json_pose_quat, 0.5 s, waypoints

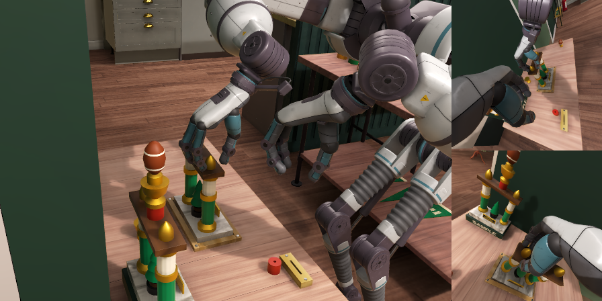R 732 147 213, 0 0 -100, 100 -2 0, 37, tips 21 33 153, 34 88 154, 9 92 154. L 656 361 295, 0 0 -100, -57 82 0, 39, tips 22 -28 153, 33 -87 154, 9 -88 154. Base. Camera 1096 944 698, -39 -79 -47, -91 41 6
{"right": {"position": [0.732, 0.147, 0.213], "rotation": [0.001, 0.715, 0.700, -0.002], "gripper": 0.037, "thumb": [0.021, 0.033, 0.153], "index": [0.034, 0.088, 0.154], "middle": [0.009, 0.092, 0.154]}, "left": {"position": [0.656, 0.361, 0.295], "rotation": [0.003, 0.300, -0.954, 0.001], "gripper": 0.039, "thumb": [0.022, -0.028, 0.153], "index": [0.033, -0.087, 0.154], "middle": [0.009, -0.088, 0.154]}, "base": [0.000, 0.000, 0.000]}

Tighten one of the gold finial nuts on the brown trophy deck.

{"right": {"position": [0.732, 0.146, 0.232], "gripper": 0.034, "thumb": [0.021, 0.032, 0.153], "index": [0.034, 0.084, 0.154], "middle": [0.009, 0.085, 0.154]}, "left": {"position": [0.657, 0.361, 0.295], "rotation": [0.005, 0.303, -0.953, 0.003], "index": [0.033, -0.088, 0.154], "middle": [0.009, -0.087, 0.154]}}
